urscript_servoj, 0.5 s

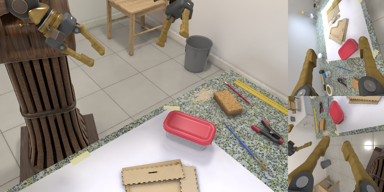R joints 107 7 84 90 95 39 -82, 469 190 1052, 22 71 -67, -9 -67 -74, 30. L joints 158 18 -49 116 77 -64 -9, 427 435 1049, 70 -45 -55, -71 -31 -64, 100. Torso joints 352. Camera 1090 112 1455, -70 26 -66, 31 95 5
servoj([1.8597, 0.1222, 1.4671, 1.5693, 1.6659, 0.6789, -1.4398]) # right
rq_move(178) # right
servoj([2.7625, 0.3226, -0.8500, 2.0183, 1.3409, -1.1244, -0.1556]) # left
rq_move(0) # left
set_torso([0.352])

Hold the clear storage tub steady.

servoj([1.8028, 0.0956, 1.4611, 1.5117, 1.5297, 0.4866, -1.3485]) # right
servoj([2.7692, 0.2959, -0.8063, 2.1789, 1.7153, -1.0684, -0.0815]) # left
